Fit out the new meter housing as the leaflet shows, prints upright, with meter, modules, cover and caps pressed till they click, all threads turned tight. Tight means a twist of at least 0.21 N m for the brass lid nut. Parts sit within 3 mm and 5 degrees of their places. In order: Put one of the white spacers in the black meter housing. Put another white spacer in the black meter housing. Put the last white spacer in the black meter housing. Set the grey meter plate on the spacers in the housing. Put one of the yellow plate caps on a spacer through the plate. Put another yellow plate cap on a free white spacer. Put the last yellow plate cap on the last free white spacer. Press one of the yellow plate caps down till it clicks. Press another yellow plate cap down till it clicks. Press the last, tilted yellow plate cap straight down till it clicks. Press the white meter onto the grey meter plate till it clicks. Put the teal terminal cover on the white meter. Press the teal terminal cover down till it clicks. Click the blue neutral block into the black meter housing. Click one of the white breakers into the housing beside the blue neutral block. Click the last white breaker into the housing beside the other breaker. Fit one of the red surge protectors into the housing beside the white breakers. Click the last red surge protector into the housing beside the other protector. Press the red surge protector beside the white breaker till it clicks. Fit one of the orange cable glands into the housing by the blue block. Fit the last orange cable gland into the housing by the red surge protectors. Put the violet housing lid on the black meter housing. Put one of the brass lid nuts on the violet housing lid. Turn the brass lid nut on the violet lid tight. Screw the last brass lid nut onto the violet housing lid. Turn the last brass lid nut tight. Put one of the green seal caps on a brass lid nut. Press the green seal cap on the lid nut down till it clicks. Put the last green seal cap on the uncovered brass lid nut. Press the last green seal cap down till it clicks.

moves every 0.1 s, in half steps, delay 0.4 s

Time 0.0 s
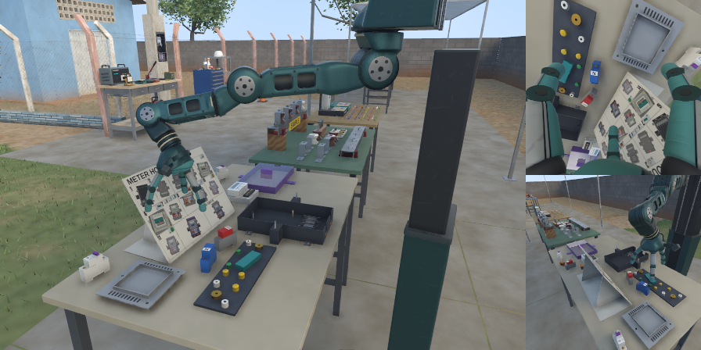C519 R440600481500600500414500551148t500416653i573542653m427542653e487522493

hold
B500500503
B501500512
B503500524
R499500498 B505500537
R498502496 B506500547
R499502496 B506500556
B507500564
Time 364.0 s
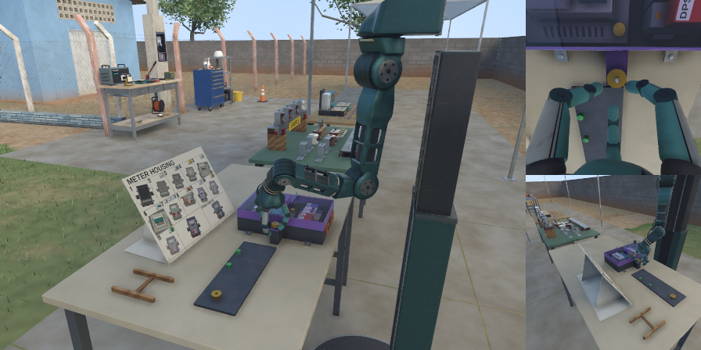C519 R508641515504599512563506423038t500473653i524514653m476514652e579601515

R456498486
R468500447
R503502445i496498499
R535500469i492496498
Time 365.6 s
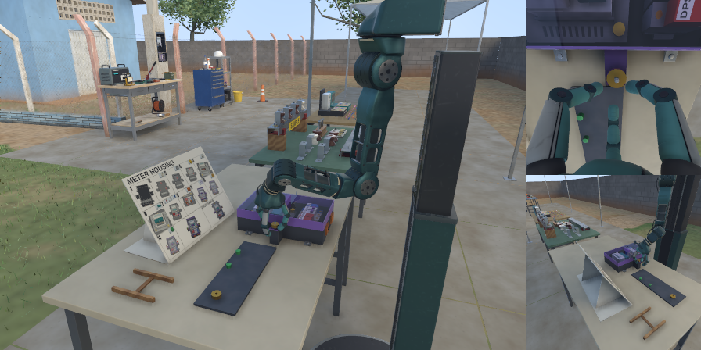C519 R509642516504599512563506423038t500473653i524514653m476514652e579601515

R488496508500452500500
R494500500500454500500
R498500501500470500500i501501500
R499500502
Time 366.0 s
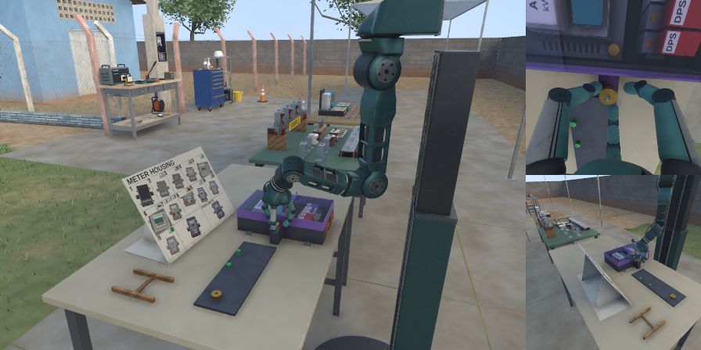C519 R511641523502599512575506434038t500473653i523514653m476514652e586601516

Ri502501500
Ri503502500
Rt500503500i499499500m501499501
Rt500509500i494496501m506496501
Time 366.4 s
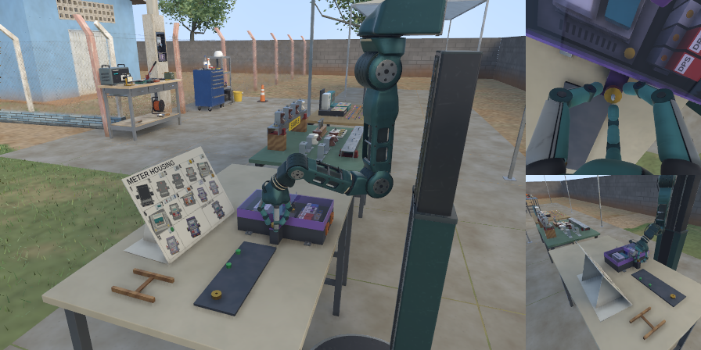C519 R510641523500599512587506452037t500473653i522513652m476514652e589600516

Rt500512500i492495501m510494501
Rt500503500i497498500m506497500
Rt500508495i489494493m511494493
Rt500520488i476486482m524486482
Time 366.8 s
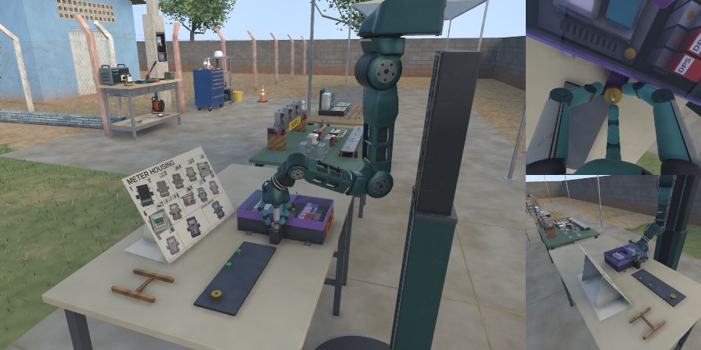C519 R510641523500599512587506452032t500476653i520512652m478513653e589600516

R500500500500502500500t500525485i471483478m529483478
R499498498501514502500t500525485i471483478m530483478
R499498498502528501500t500523487
R499498498502536499500t500523486
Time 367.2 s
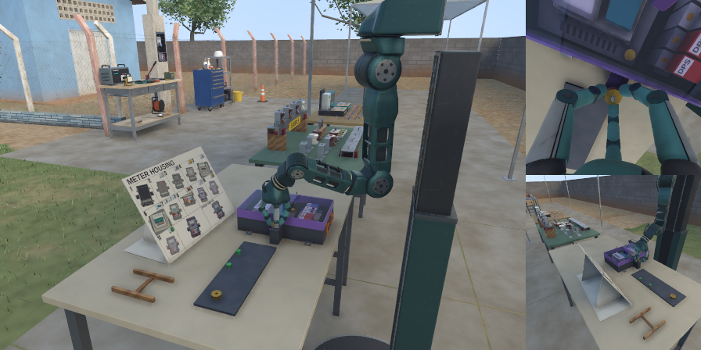C519 R510641524500599512587506452022t500481652i516509651m483510652e589600516

R499496498500538500500t500526484i468481474m533481474
R499498498500538500500t500529481i465480469m536479469
R499498498500538500500t500530480i464479467m538478467
R498496499500538500500
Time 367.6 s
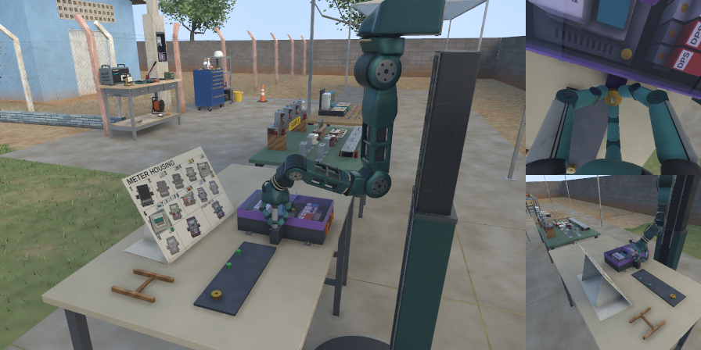C519 R510641524502599512578506438020t500482651i515509651m483510651e586601516

R498496499500538500500i464479468
R497496497502538499500
R497496497502536499500
R498496499500524500500
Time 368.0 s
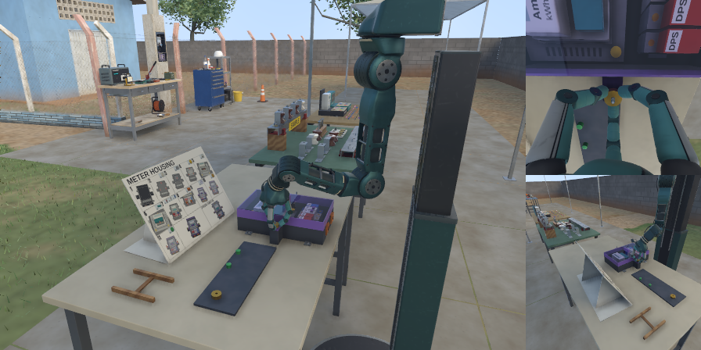C519 R510641524505599510559506419019t500483650i515508651m483510651e581601515

R498496499
hold
hold
Rt500516492i480488487m522487487
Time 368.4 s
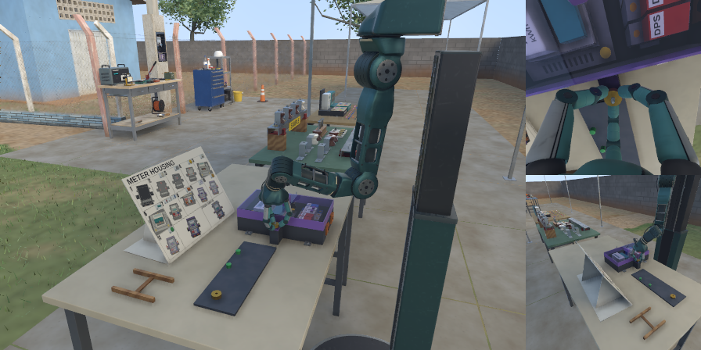C519 R510641524507599509539505408020t500483650i514508651m483510651e576601514

Rt500499500i499500500m501500500
Ri501500500m499500500
Rt500498500i501500500m499501500
Rt500499499i501500499m499501499
Rt500498500i501501499m498501500
Rt500497500i502501499m497502500
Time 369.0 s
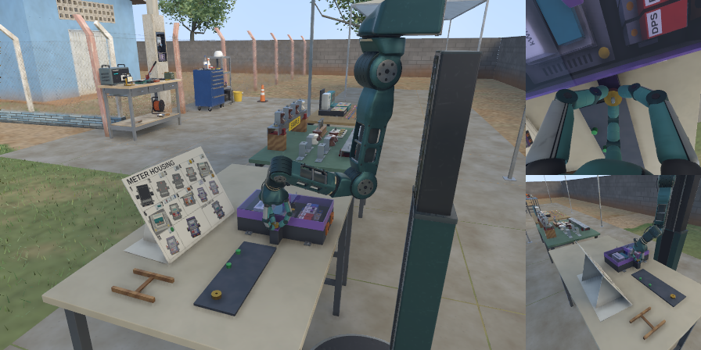C519 R510641524507599509539505408022t500481651i516509652m482511652e575600514

Rm498501500
Rt500499500
hold
R500500500500486500500t500498501i503502501m499501501
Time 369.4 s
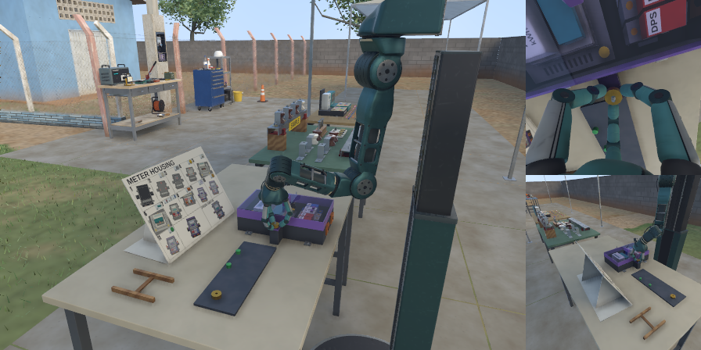C519 R510641524507599509538506408028t500478651i519511651m479512652e575600514

R502500499500462500500t500497501
R502500499500440500500t500497501i503502501m498501501
R502500499500426500500t500498501i502501501
R502500499501430502500t500498501i502501501
R502500499501446502500
